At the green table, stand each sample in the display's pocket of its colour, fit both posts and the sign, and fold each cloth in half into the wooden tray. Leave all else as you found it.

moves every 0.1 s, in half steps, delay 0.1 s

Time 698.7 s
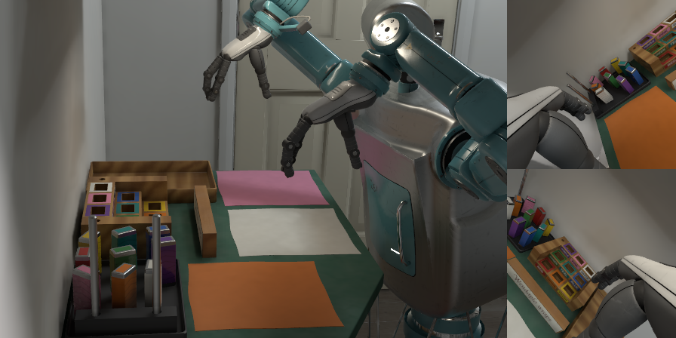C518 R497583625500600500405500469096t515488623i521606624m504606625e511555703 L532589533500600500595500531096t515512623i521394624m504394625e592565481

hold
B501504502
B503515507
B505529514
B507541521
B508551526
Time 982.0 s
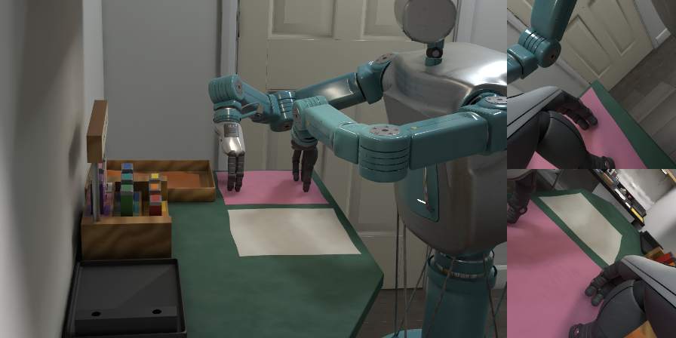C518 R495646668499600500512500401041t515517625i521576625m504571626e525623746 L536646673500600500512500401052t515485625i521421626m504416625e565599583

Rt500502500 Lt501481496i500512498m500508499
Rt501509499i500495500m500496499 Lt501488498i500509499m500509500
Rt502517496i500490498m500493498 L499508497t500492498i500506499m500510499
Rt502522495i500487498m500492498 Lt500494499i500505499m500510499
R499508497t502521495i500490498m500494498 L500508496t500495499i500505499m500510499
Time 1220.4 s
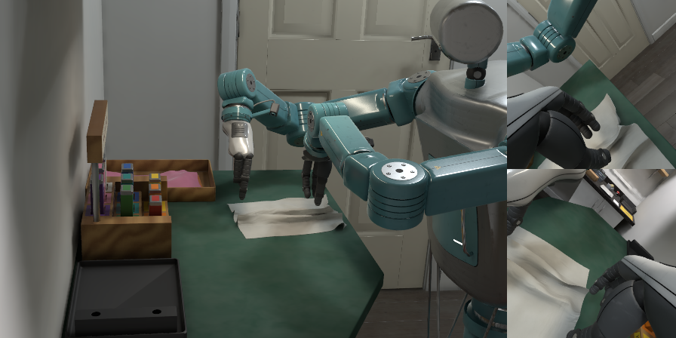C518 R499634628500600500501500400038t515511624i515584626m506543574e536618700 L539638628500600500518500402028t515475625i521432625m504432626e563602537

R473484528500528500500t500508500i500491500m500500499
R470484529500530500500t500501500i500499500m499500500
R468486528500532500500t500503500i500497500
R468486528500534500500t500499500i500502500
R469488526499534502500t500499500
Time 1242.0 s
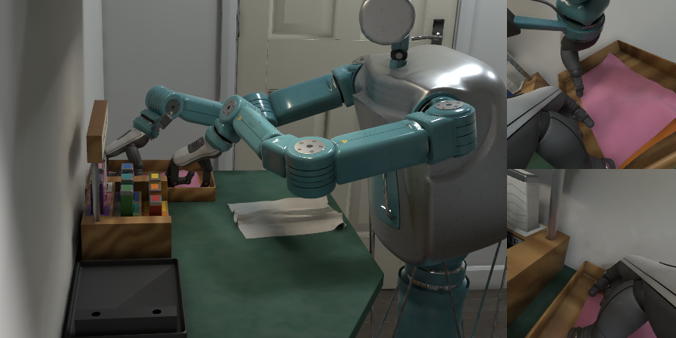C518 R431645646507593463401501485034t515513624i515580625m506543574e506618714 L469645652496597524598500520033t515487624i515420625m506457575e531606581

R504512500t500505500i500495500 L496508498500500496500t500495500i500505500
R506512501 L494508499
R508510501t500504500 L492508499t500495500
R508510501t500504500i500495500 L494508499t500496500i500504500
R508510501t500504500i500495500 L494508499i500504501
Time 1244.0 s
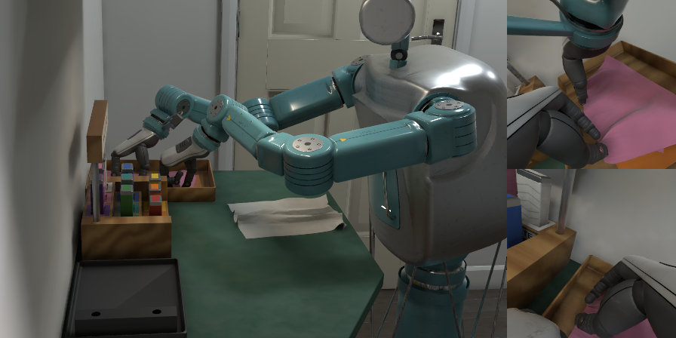C518 R437645647507593463401501485007t515532624i516565625m506543574e507622718 L463645650497597524598498519001t515466625i516443626m506457575e530606583

Rt500504500i500495500 Lt500495500i501506499
R502510501t500504500i500495500 Lt500495500i501506499
Rt500504500i500494500 Lt499494500i500505499
Rt499504500i500494500 Lt499493500i500504499
Rt500505500i501494500 Lt500493499
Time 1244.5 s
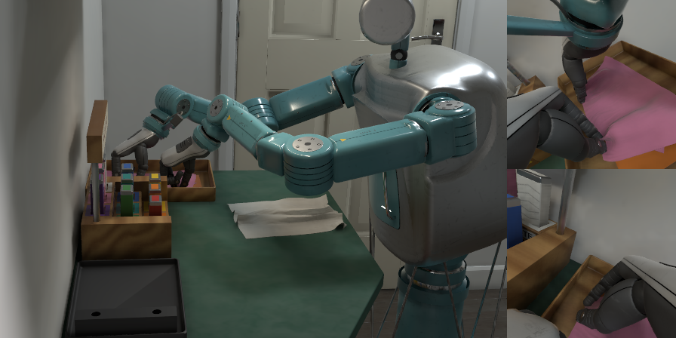C518 R437645647507593463401501485000t516538625i516559626m506543574e507622718 L464645650498597524598498519000t515461625i517449626m506457575e530606583

Rt500505500i501493500 Lt501487495i502511496m500500498
Rt500506500i501492499 Lt502479491i504518492m500500497
Rt500506499i501492498 Lt502477490i504521490m500500497
Ri500496499 L498508499m500500497
Rt500510496i502488496m500500499 Lm500500497
Rt501517493i503480493m501500497 Li504520491m500500497
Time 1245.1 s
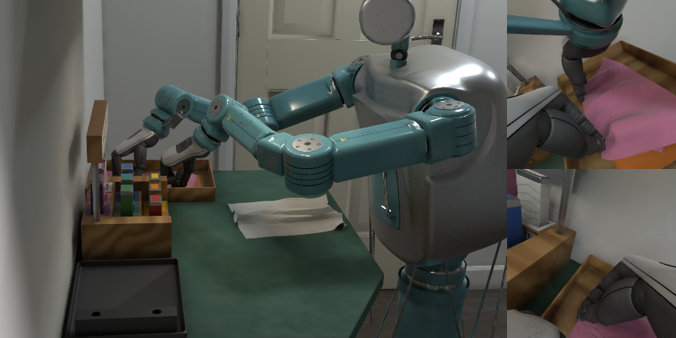C518 R437645647507593463401502484000t516541626i516556627m506543574e507622718 L464645651498597524598497519000t515459625i517451625m506457571e530606583

Rt502522490i505475489 Lm500500497
Ri504476490m500500497 Lm500500497
R500510500501500498500m500500497 Lt503477491i504520490m500500497
Rm500500497 Lm501500497
Rm500500497 Lm501500497
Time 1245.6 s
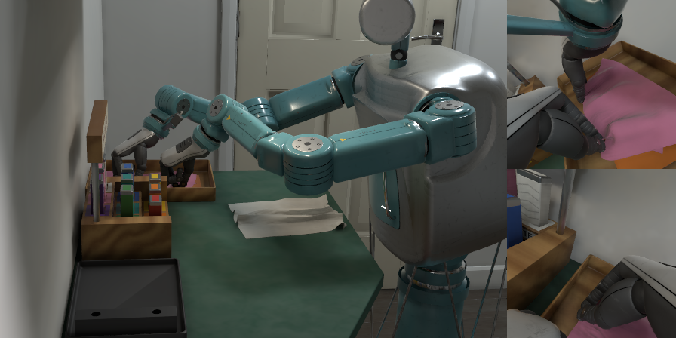C518 R437645647508593463401502484000t516540625i517553626m506543570e507622718 L463645651498597524598498519000t515459625i517451625m506457566e530606583

Rm500500497 Lm500499498
Rm500500497 Lm500499498
Rm500500497 Lm500499499
Rm500500497
Rm500501498
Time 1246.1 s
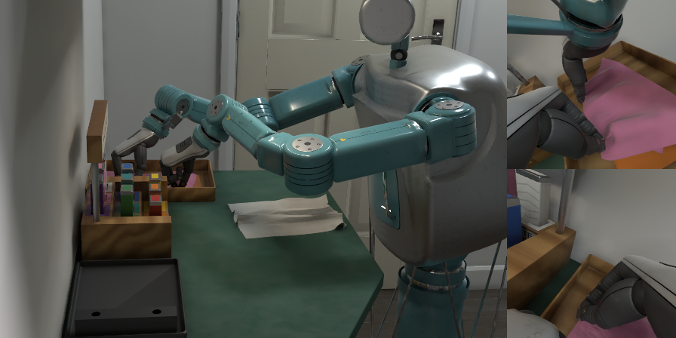C518 R437645647508593463401502484000t516540625i517553626m506544565e507622718 L463645651498597524598498519000t515459625i517451625m507455563e530606583

hold
Rm500501499
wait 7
L498506499498498499500
R500506500 L498504499
R500502500500500500500 L498500499
R500498500 L500496500
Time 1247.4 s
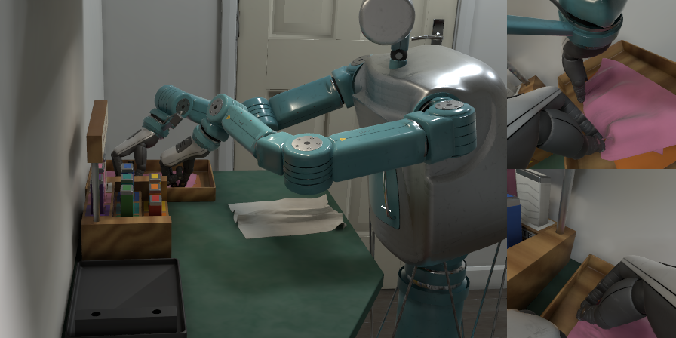C518 R437645647508593463401502484000t516540625i517553626m506545563e507622718 L463645651498597524598497520000t515459625i517451625m507455563e530606583

R500494500 L499490502t503477491
R501488503t500517494i502483494 L499486502
R501484503t500512496i502488496 L499484502
R498484504t500514495i502486495 L498482504
R498478504t500512496i502488496 L498480504
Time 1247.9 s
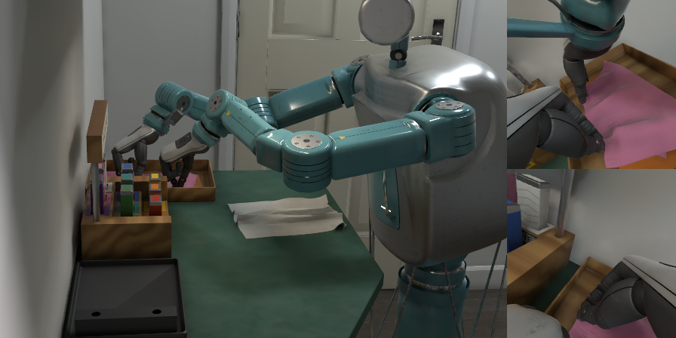C518 R437643648508593463401502485000t516540625i516553626m506545563e507622719 L463642651498597524598497520000t514459625i517451625m507455563e530604584

R500476504 L498478506
R499476506 L498478506
R499478508 L499478508
R499480508 L499480508
R499482508 L499482508
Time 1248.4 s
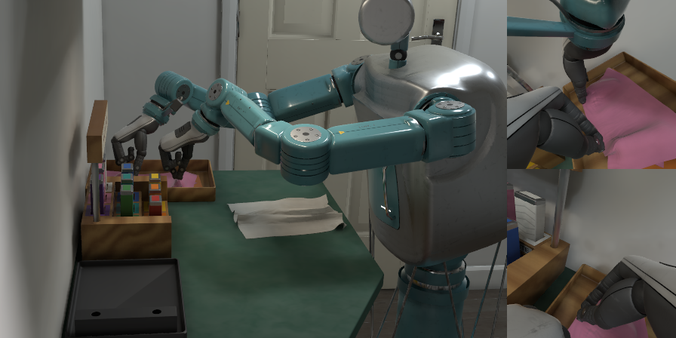C518 R437637649508593463401502484000t516540625i516553626m506545563e506619719 L463636652498597524598497520000t514459625i517451625m507455563e529601585

R498486506 L498486506t503481493i503515494
R498490504 L498490506m500500501
L499494502t502487495i502511496m500499500
L500498500t501498499i501500500m500500501
R500500500 Lt501500499i500498500m500501504
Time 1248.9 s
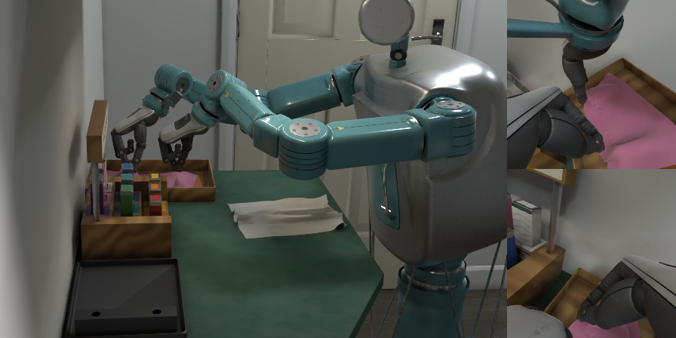C518 R437633651508593463401502484000t515540625i516553626m506545563e505617720 L462633654498597524598497520000t514459625i517450625m507455563e528599587

Lt501499499m500502507
Lt501497499i500499500m500501507
Lm500500506
hold
Lt501497499i500497501
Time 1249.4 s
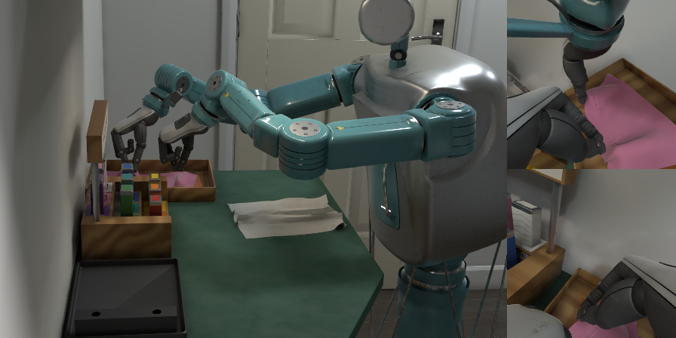C518 R437633651508593463401502484000t515540625i516553626m506545563e505617720 L462633654498597524598497520000t514462625i517450625m507457571e528599587

Lm499500501
Lt501496499i500499500
Lt501494498i501504499m500500499
L502500501499498502500t500497499i500501500m500500499
L506500502497498501500t500507500i499490501m500500501
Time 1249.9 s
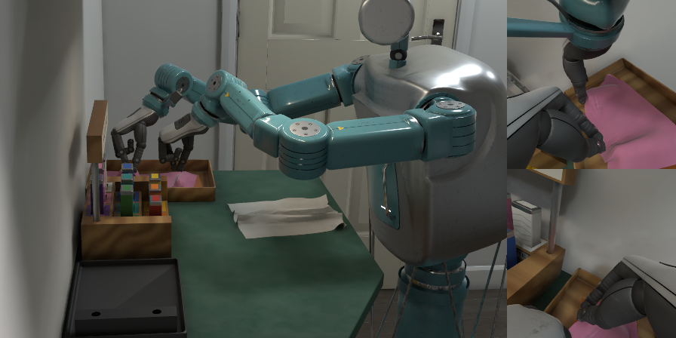C518 R437633651508593463401502484000t515540625i516553626m506545563e505617720 L462633654498597524598497520000t515460625i518449625m506456573e528599587

L512500503496498500500t500515500i498481502
L516498503493498501500t500516500i498482501
L519498502491498501500i498483500
L519498502489496500500
L516498503491496501500i499497498
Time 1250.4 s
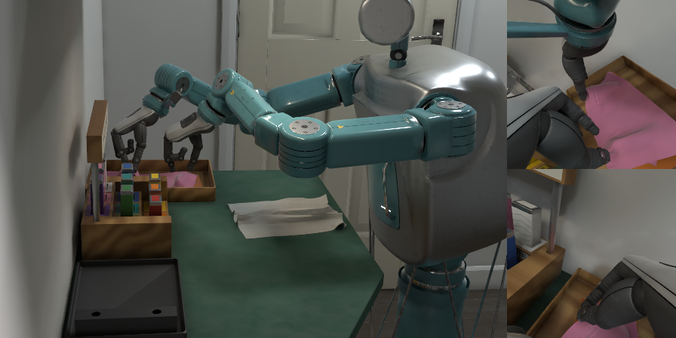C518 R437633651508593463401502484000t515540625i516553626m506545563e505617720 L466633654496598519598499522016t514475625i516432628m506456574e528599587

L512500503494498499500t501500500e498488504
hold
hold
hold
hold
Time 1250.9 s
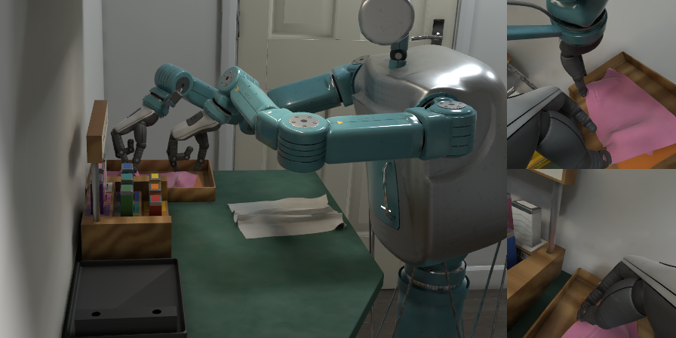C518 R437633651508593463401502484000t515540625i516553626m506545563e505617720 L468632654496599514597500524018t515476624i515429626m506456574e528597588

Lt500505501i500493502m500500507
Lt500517502i501481502m499494526
Lt500528500i501471499m498469545
Lt500530498i504473497m498445542
Lt500521497i504482496m499449524
Li504492498m500465506
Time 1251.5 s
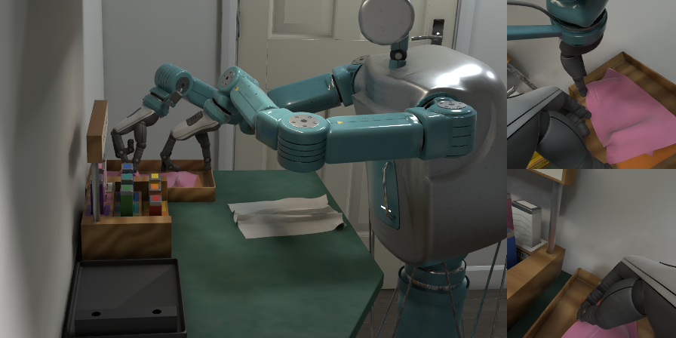C518 R437633651508593463401502484000t515540625i516553626m506545563e505617720 L468632654496599514597500524083t515506625i518398625m504418624e528597588

Lm500484500
Li502499500
Lt500497501i501504501m500505499
Lt500491502i500510502m500511500
Lt500486501i500512501m500512500
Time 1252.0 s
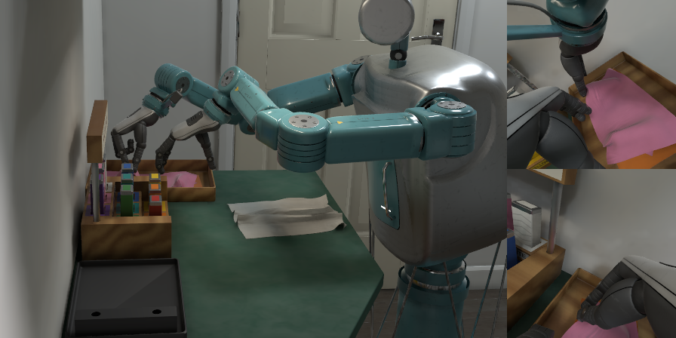C518 R437633651508593463401502484000t515540625i516553626m506545563e505617720 L468632654496599514597500524096t515511623i521397625m504398625e528597588

L500502500t500487500i500507499m500512500
L497502501498500499500t500490499i500504498m500512500
L497502501t500490500i500506499m500512500
L497502501t500487500i500511500m500512500
L497504501t500487500i500512500m500512500
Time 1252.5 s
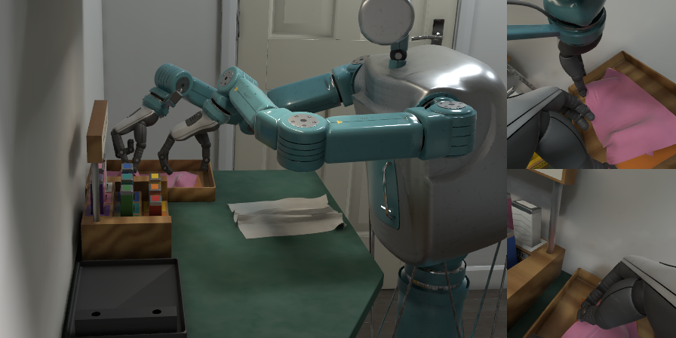C518 R437633651508593463401502484000t515540625i516553626m506545563e505617720 L468633654497599513597500524063t515492624i521411625m504417625e527597589

L495504502497500501500t500489500i500512500m500505500
L495502502t500498500i500510500m500505500
L496500500498498499500t500498500i500505500
L496502500498498499500t500501500i500501500m500501500
L496502500498500499500t500494499i500503499m500502499
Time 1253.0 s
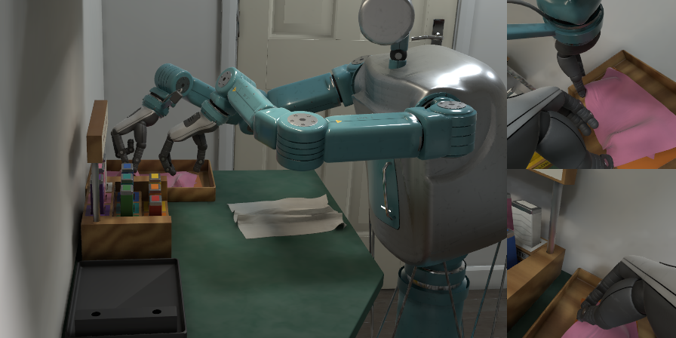C518 R437633651508593463401502484000t515540625i516553626m506545563e505617720 L467634654497599512597500524040t515481624i521426625m504427625e527597590

L494502499498500499500t500498500i500501500m500501500
L494502499498500499500t500495500i500504500m500502500
L496504500497500501500t500501500i500499500m500499500
L496504500497500501500t500501500i500499500m500499500
L496504500498500499500i500499500
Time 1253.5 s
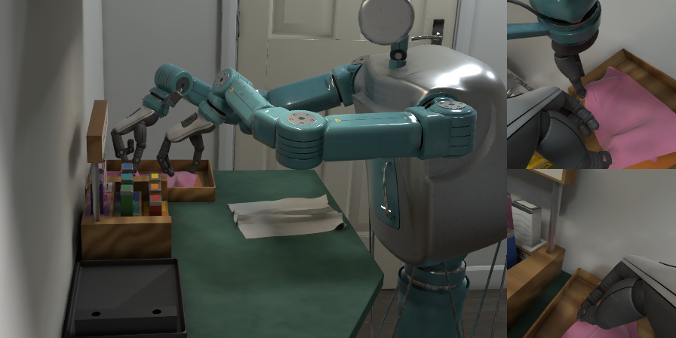C518 R437633651508593463401502484000t515540625i516553626m506545563e505617720 L465634654497599510597501524035t515478624i521428625m504428625e527597592

L496506500498500499500
L496506500498498499500
L496508500498498499500
L496510500498500499500
L498514499498500499500
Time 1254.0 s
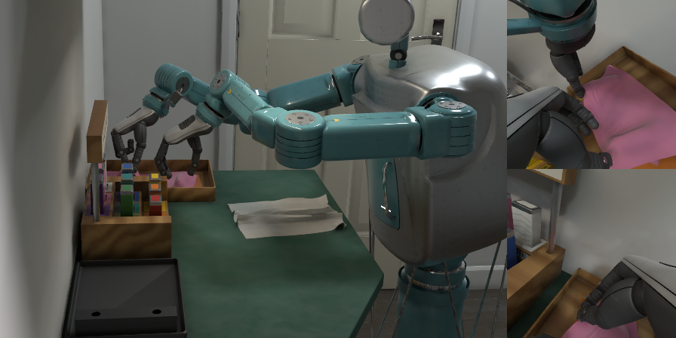C518 R437633651508593463401502484000t515540625i516553626m506545563e505617720 L464636654498600508597500525036t515479624i521428625m504428625e527597593

L498516499498500499500
L499518502497500501500
L499520502
L499520502498500499500
L498518499
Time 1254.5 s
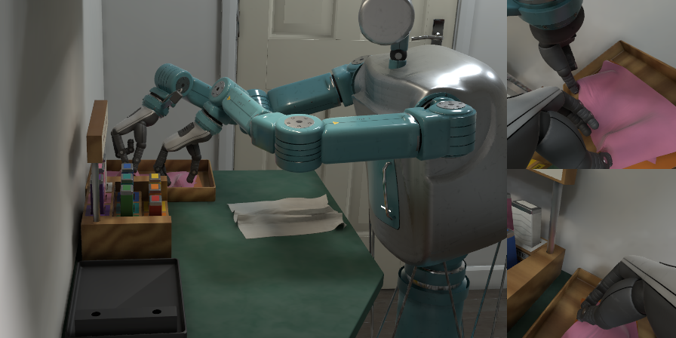C518 R437633651508593463401502484000t515540625i516553626m506545563e505617720 L464641654498600506597501525036t515479624i521428625m504428625e527599594

L500516500
L500512500
L500506500
hold
L500502500
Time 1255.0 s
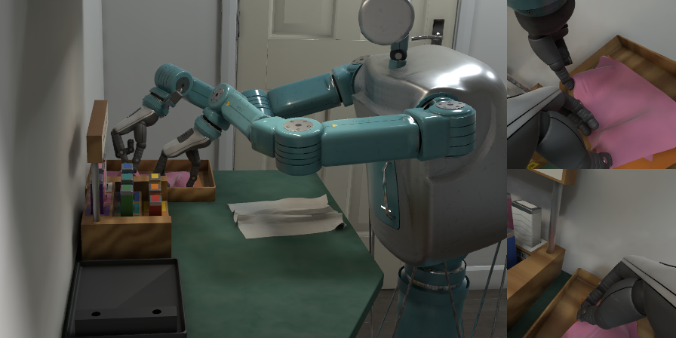C518 R437633651508593463401502484000t515540625i516553626m506545563e505617720 L463644654498600506597500525036t515479624i521428625m504428625e527601595

hold
hold
Lt500496500i500503500m500504500
Lt500495500i500505500m500505500
hold
Lt500496500i500505500m500505500
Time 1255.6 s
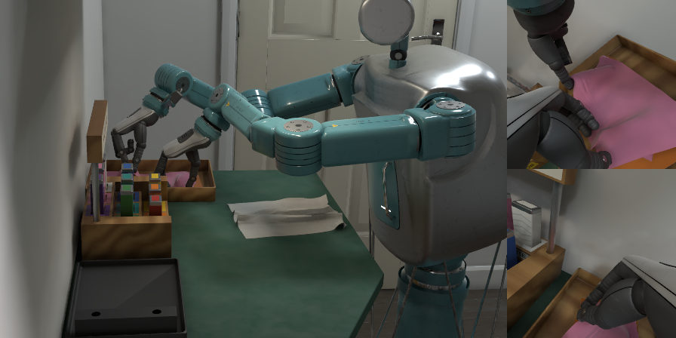C518 R437633651508593463401502484000t515540625i516553626m506545563e505617720 L463644654498600506597500525031t515476624i521430625m504430625e527601595

Lt500497500i500505500m500505500
Lt500497500m500505500
Lt500496500i500505500m500505500
Lt500496500i500505500m500505500
Lt500496500i500505500m500505500
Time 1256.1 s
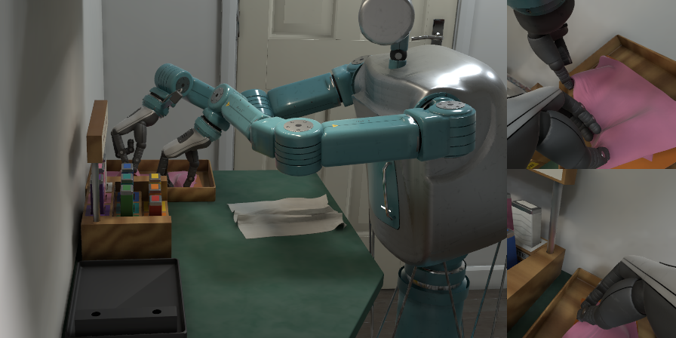C518 R437633651508593463401502484000t515540625i516553626m506545563e505617720 L463644654498600506597500525019t515471624i521437625m504438625e527601595

Lt500496500i500505500m500505500
Lt500496500i500505500m500505500
Lt500496500i500505500m500505500
Lt500496500i500506500m500505500
Lt500496500i500506500m500505500
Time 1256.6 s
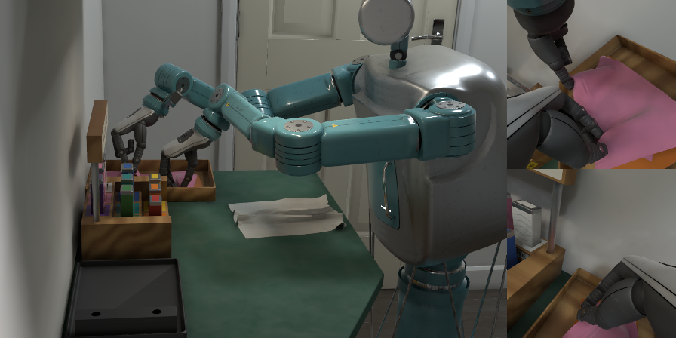C518 R437633651508593463401502484000t515540625i516553626m506545563e505617720 L463644654498600506597500525005t515465624i521445626m504445625e527601595

Lt500496500i500506499m500505500
Lt500496500i500506498m500505500
Lt500494500
Lt500495500
Lt501491497i499506498m500503498
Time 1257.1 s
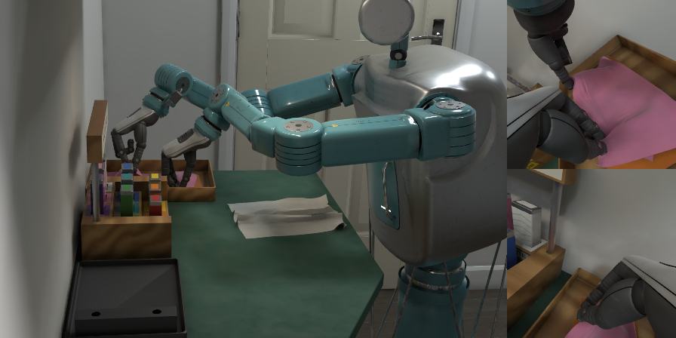C518 R437633651508593463401502484000t515540625i516553626m506545563e505617720 L463644654498600506597500525000t515463625i521450626m504452626e527601595

Lt502483494i499512496m501506497
Lt503477491i498517493m501508496
Lt503477491m501508496
hold
L498500499t503477491
hold
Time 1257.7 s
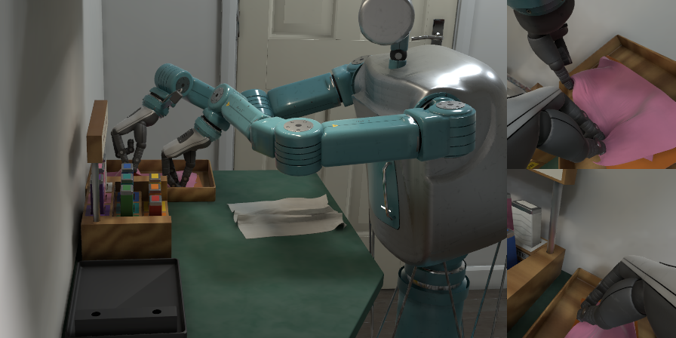C518 R437633651508593463401502484000t515540625i516553626m506545563e505617720 L463644654498600506597500525000t514462625i521451625m505453626e527601595

hold
L499500502
L497500501
hold
L498502499
hold
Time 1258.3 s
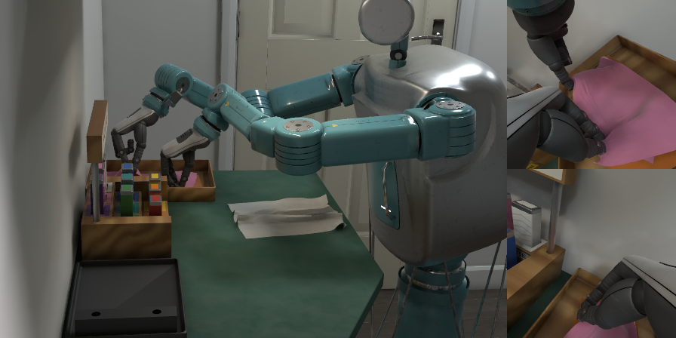C518 R437633651508593463401502484000t515540625i516553626m506545563e505617720 L463644654498600506597500525000t514462625i520451625m505453626e527601595

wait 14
R499500502 L500496500502500501500
R501498503499502502500 L498494499504500502500
L498492499506500502500
R500500500 L500492500508502501500
L502492501508502501500
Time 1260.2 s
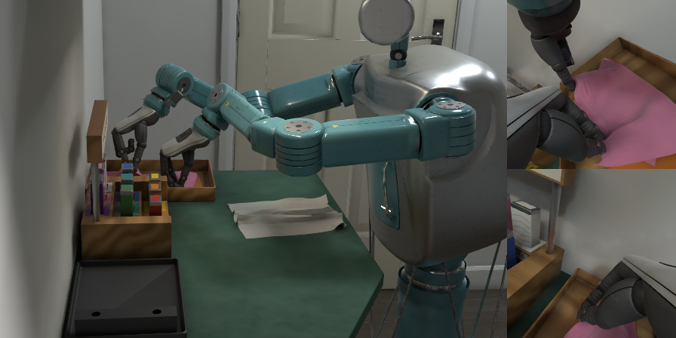C518 R437633651507593463401501485000t515540625i516553626m506545563e505618720 L463643654497600508597501525000t514462625i520451625m505453626e527601594

R499502497 L500490500506500501500
L499488502506500502500
L501488503506500502500
L501488503508502501500
L501486503508502501500e501490492
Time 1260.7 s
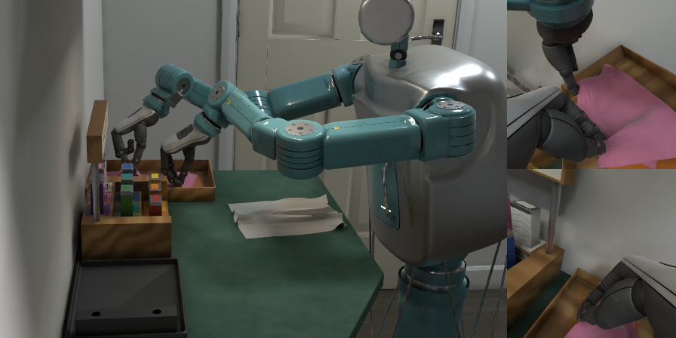C518 R437633651507593463401501485000t515540625i516553626m506545563e505618720 L463640655496599514597501524000t514462625i520451625m505453626e527601592

R501496503 L500482504506500501500e501488494
R500494504 L499480506506500502500
R499490506 L499482506506500501500
R499486508 L499478506506502501500
R498484510 L500476511
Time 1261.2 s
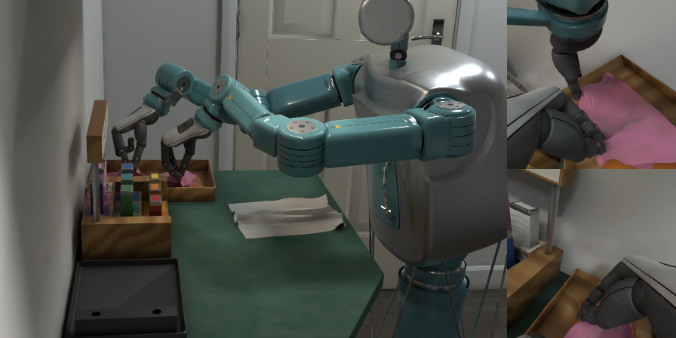C518 R437632651507593463401501485000t515540625i516553626m506545563e505617720 L463636656495598520597500524000t514462625i520451625m505453626e527600590

R497482512 L499476513502500501500
R498480514 L498476514502500501500
R497478516 L498476514
R497478518 L499476517
R497478518 L499478517500502500500
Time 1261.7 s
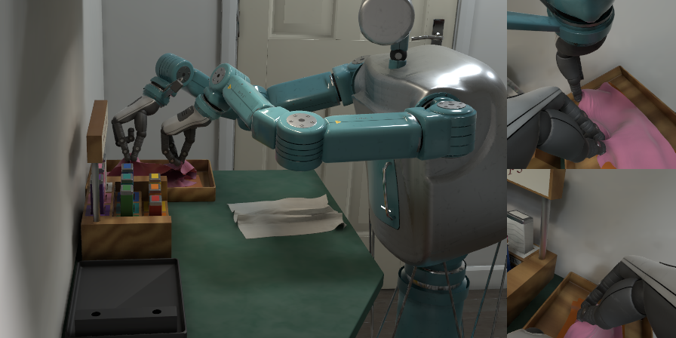C518 R436627655507593463401501485000t515540625i516553626m506545563e504615722 L462629660495597523597500523000t514462625i520451625m505453626e527597592

R498478519 L497478518
R498478521 L496480520
R497480523 L498484521
R497484523 L498486521
R498486521 L496486520
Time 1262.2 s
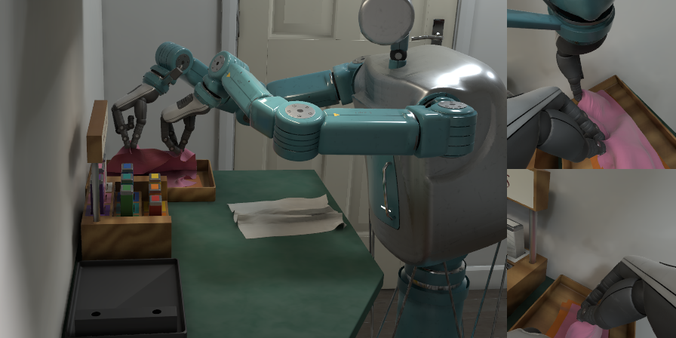C518 R435621660507593463401501485000t515540625i516553626m506545563e504612725 L462624665495597523598500522000t514462625i520451625m505453626e526594598

R497486523 L496488520502502501500
R497488523 L498490519e499484513
R496490520 L498492519e501478513
R497492518 L497492516e501480513
R497494516 L498494514e502484512
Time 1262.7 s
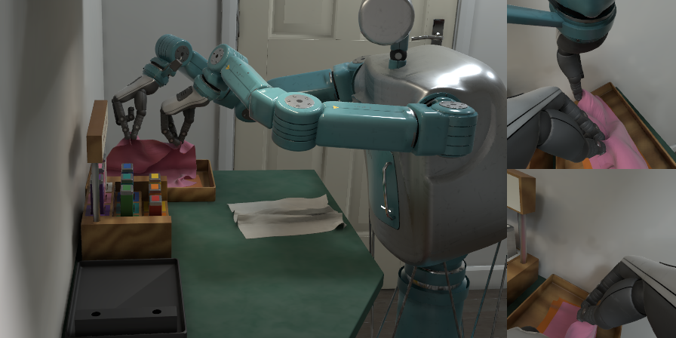C518 R435618666507593463401501485000t515540625i516553626m506545563e503611728 L461621670495597523598500521000t514462625i520451625m505453626e525590602

R498498514 L497498512e501486509
R497498512 L498498510502502501500e499488506
Le499492502
R499498502 L499498502
L500500500
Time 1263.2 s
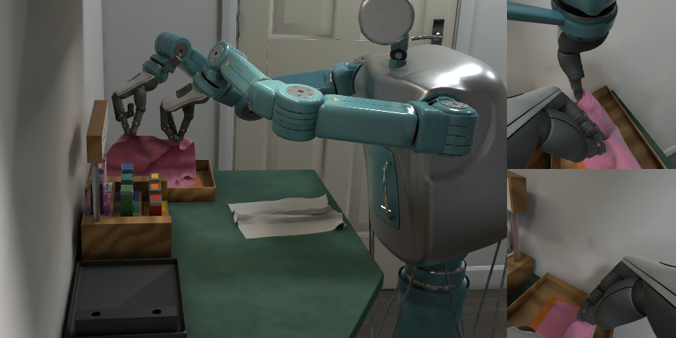C518 R434617669507593463401501485000t515540625i516553626m506545563e503610730 L460620673495597524598500520000t514462625i520451625m505453626e526586604

hold
hold
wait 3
R497494501 L500494500
R495488502 L499488502e501484503
R494484499501500503500 L501484503e501478503
